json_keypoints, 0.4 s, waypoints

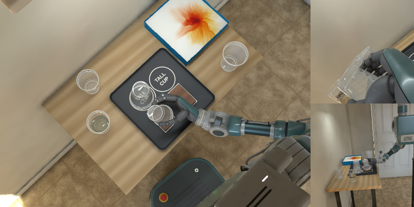R 391 -54 95, 34 94 -1, 93 -33 18, 57, tips 17 10 125, 21 82 126, 4 81 125, -13 80 122, -27 80 109. Base. Camera 225 106 1224, 17 -15 -97, -62 -78 1
{"arm": {"points": [350.0, -166.7, 95.7, 354.9, -41.0, 88.1, 426.2, -66.5, 101.6], "thumb": [16.7, 9.8, 124.6], "index": [21.1, 82.2, 125.6], "middle": [4.0, 81.3, 125.0], "ring": [-12.5, 79.6, 121.9], "little": [-27.4, 79.6, 109.1]}, "base": [0.0, 0.0, 0.000]}

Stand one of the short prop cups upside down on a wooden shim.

{"arm": {"points": [343.2, -186.1, 85.6, 355.0, -62.9, 78.8, 412.3, -83.3, 89.7], "thumb": [15.4, 14.0, 124.4], "index": [21.0, 80.2, 125.6], "middle": [4.1, 80.7, 125.6], "ring": [-12.5, 77.7, 121.7], "little": [-27.3, 79.6, 109.1]}, "base": [-0.6, -0.6, 0.000]}
